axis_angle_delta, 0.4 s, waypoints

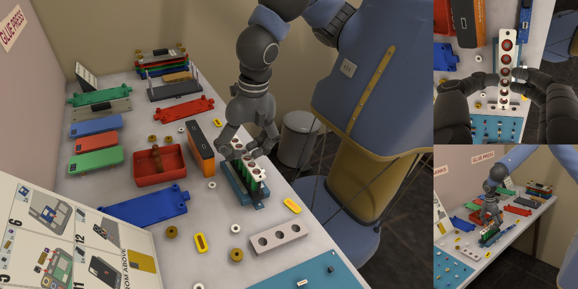R 619 129 101, 3 -1 -100, -100 1 -3, 19, tips 0 -22 159, 15 19 161, -15 19 160. Camera 842 524 530, -26 -70 -66, -93 37 -2

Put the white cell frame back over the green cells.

position: 0.0 0.0 -0.6; gripper: 0.4; thumb: 0.0 1.1 -0.6; index: 0.0 -0.9 -0.5; middle: 0.0 -0.9 -0.4
